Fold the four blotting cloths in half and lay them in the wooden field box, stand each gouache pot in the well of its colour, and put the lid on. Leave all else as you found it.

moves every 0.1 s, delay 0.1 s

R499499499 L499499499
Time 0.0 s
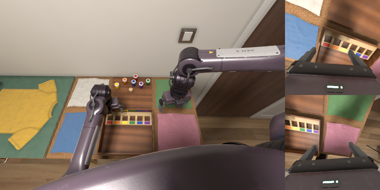C557 R536646324500600500598500522110e602549305 L455672328500600500597500522110e445623238

B501500496
B503499484
L500500499 B506498468
R501500499 B510497454
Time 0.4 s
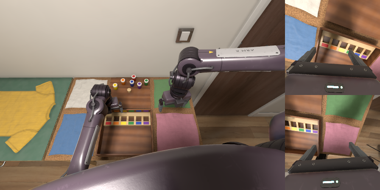C557 R537645324500600500598500522110e602549306 L456672329500600500597500522110e445623239

B512496443
B513495435
B514495431
B514496431
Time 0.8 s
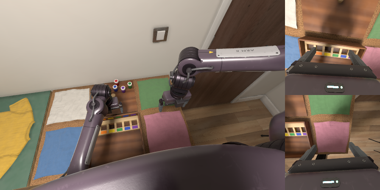C557 R536646324500600500598500522110e602549305 L455672328500600500597500522110e445623238

B513496435
B511496442
B510497452
B507498466
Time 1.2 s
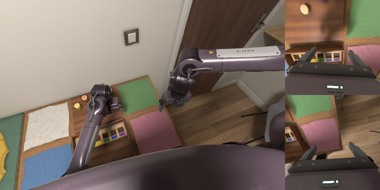C557 R536646324500600500598500522110e602549305 L455672328500600500597500522110e444623238

B504499481
hold
hold
hold
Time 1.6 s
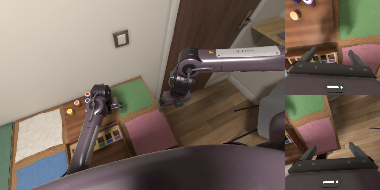C557 R536646324500600500598500522110e602549305 L455672328500600500597500522110e444623238

hold
hold
hold
hold
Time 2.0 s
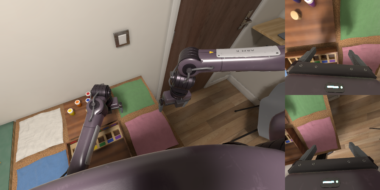C557 R536646324500600500598500522110e602549305 L455672328500600500597500522110e445623238

hold
Le506499502
hold
R499499499 L499500498e506499505
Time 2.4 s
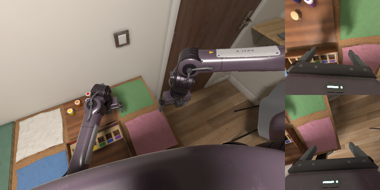C557 R536646324500600500598500522110e602549305 L455672328500600500597500522110e446623238

Le506498507
hold
Le504498509
hold
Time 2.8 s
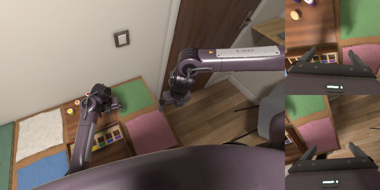C557 R536646324500600500598500522110e602549305 L455672328500600500597500522110e447623239

Le504497511
hold
hold
hold
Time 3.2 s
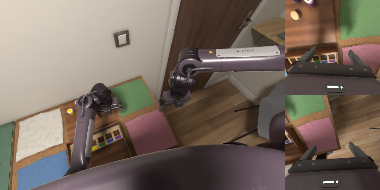C557 R536646324500600500598500522110e602549305 L455672328500600500597500522110e449622242

R499501498500498500460 L503500498500501500460
R500504498500495500460 L509502498500502500460
R501508498500490500460 L517505498500503500460
R501511498500486500500 L524507498500504500500
R501513497500484500460 L527508497500506500460
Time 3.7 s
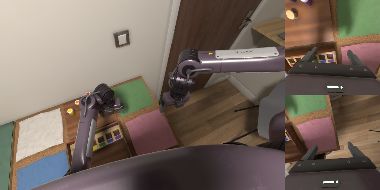C557 R537648324500600500594500533087e602551305 L461674328500600500598501519088e449622243

R500513498501483500470 L526508497500507500470
R500513498501483500500 L524508496500507499500
R500514497500483500500 L523508494501508499500
R500514497500483500500 L520508492501508500500
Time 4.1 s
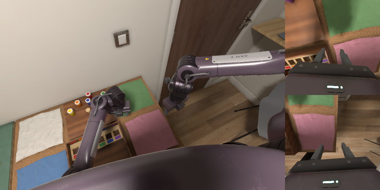C557 R537655323500600500583500556050e600553306 L472677327500600499600500509050e449622243

R500513498500483500500 L517507491500508500500
R500513498500483500500e495502504 L514507490500509499500
R499514498501484500500e495500505 L512507488500510499500
R499514498501484500500 L510507486500510500500e497500500
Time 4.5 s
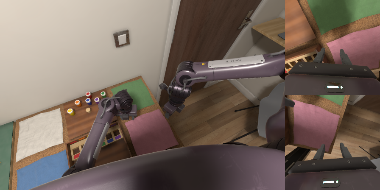C557 R537661323500600500566500576050e598554307 L480681323500600500600500495050e448622242

R498514497500483500500 L509506486500510500500
R498514497500483500500 L508507487500511500500
R498514497500484500500 L507507486500512500500
R497514496500483500500 L507506486500512500500
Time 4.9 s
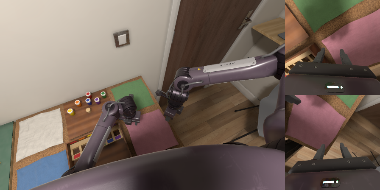C557 R537668322500600500544500590050e596556309 L484684317499600500598501479050e446622241

R496514496500483500500 L507506486500513499500
R496514495501483500500 L506506486500514499500
R497514496501484500500 L506506487500514500500
R496515496500484500500 L506505487500515500500
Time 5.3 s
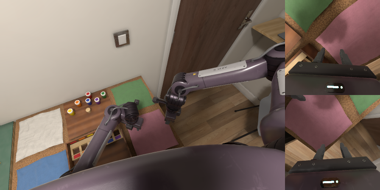C557 R536675321500600500520500598050e593559311 L487687312500600500591500459050e444623239

R496516495500483500500e494514501 L505505488500515500500
R497515496500483500500 L505506488500516500500
R498515496500484500500 L504505489500516500500
R496515497501485500500 L504505489500517500500
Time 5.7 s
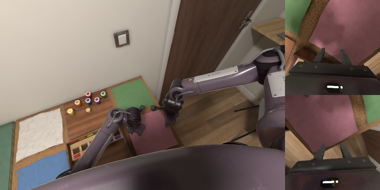C557 R534682319500600500494500600050e590564312 L490690307500600500579500439050e441623240

R496515497501485500500e494511501 L503505490500517500500
R497514496500486500500e496513499 L502504491500517500500
R498513497500487500500 L502503492500516499500
R497512497500488501500 L502503492500516499500
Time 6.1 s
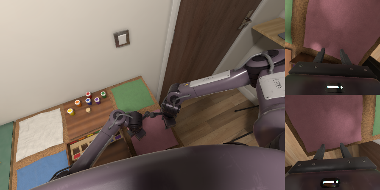C557 R533689318500600500472500596050e587568312 L491692303500600500560501420050e438622241

R497511497500489500500 L501503492500515500500
R498508497500492500500 L500502494500511500500
R498505498500495500500 L500501497500507500500
L500500498
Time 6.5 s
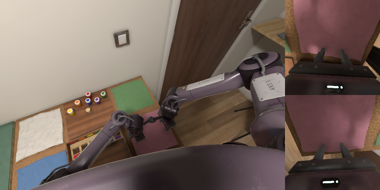C557 R532693318500600500458500591050e585570313 L492693300500600500544500410050e436622242

hold
hold
L499499499500500500500
hold
hold
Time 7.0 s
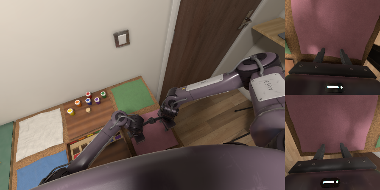C557 R532693318500600500458500591050e585570313 L492693300500600500542500409050e437622242

hold
R499499499
R499498498 L499499498
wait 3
Le497497510
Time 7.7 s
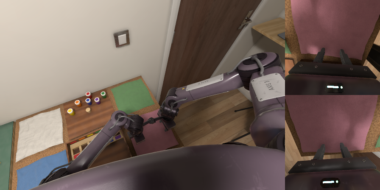C557 R532693317500600500458500591050e585570313 L492693300500600500542500409050e436622242

Le491493521
Le488489527
Le487487529
L500499499e487485529
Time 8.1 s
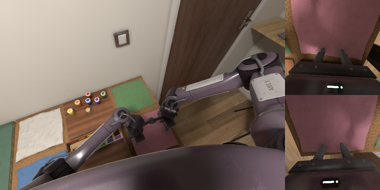C557 R532693317500600500458500591050e585570313 L492693300500600500542500409050e432618252

Le488483529
Le489481530
Le491479529
Le493478528
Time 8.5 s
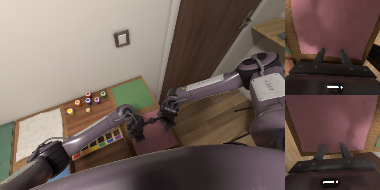C557 R532693317500600500458500591050e585570313 L492693300500600500542501409050e427610265

Le495476528
Le497475528
Le500474527
Le503473525
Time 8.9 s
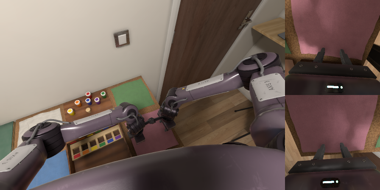C557 R532693317500600500458500591050e585570313 L492693300500600500543500409050e425599276

Le506472524
Le508471523
Le511471522
L499499498e512473519
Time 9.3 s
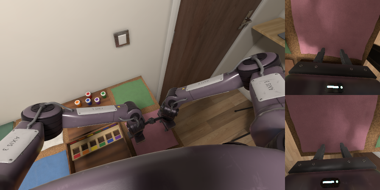C557 R532693317500600500458500591050e585570313 L492693300500600500543500409050e429587286

Le508484511
hold
hold
hold
